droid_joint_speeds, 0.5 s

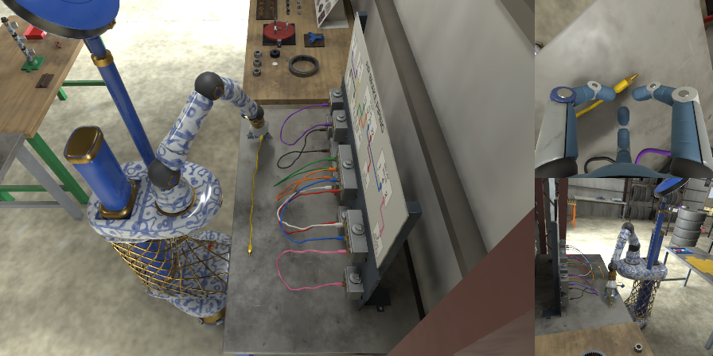R joints -49 44 0 106 48 17 -18, 373 437 39, 5 38 -92, 92 35 19, 27, tips 0 -21 132, 18 11 133, -19 10 132. Torso joints 572. Base. Camera 475 -745 1305, -4 59 -81, 100 3 -3

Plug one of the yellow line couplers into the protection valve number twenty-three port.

[0.07, 0.22, 0.10, -0.18, -0.06, 0.01, -0.15, 0.81, 0.000, 0.000, 0.000, 0.000, 0.000, 0.000, 0.000, 0.000, 0.000, 0.000, 0.000, 0.000, 0.000]
